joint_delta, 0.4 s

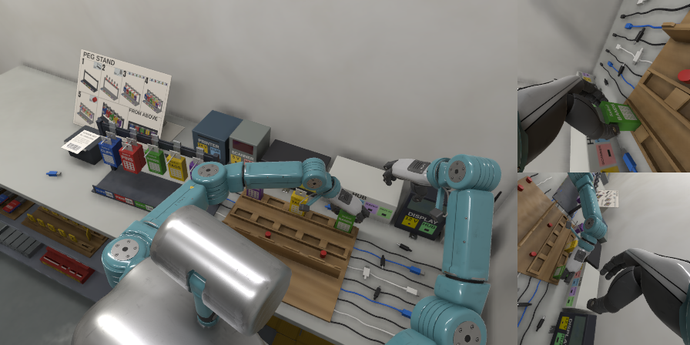R joints 113 20 -49 58 89 -89 -50, 647 -114 321, 39 2 -92, 11 99 7, 56, tips 15 11 124, 21 82 126, 4 82 125. L joints 99 17 -80 69 80 -51 -29, 683 6 87, 39 5 -92, -27 96 -7, 48, tips 15 -15 124, 21 -77 125, 4 -78 125. Torso joints 203. Base. Camera -55 -225 948, 56 45 -70, 66 -75 5

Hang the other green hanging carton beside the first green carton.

R500500500500500500500501t500500500i500500500m500500500 L519497512496511477498485t500493499i500505500m500503499 B500500500
